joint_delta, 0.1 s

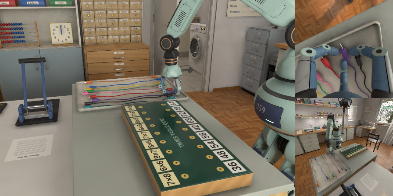R joints 42 46 100 4 35 -83, 340 -336 6, -9 5 -99, 80 60 -4, 27, tips 0 -22 133, 19 10 133, -19 11 132. Torso joints 302. Base. Camera 766 736 436, -25 -90 -37, -96 26 0

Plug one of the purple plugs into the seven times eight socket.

R501502499500500499501t500500500i500500500m500500500 B500500500
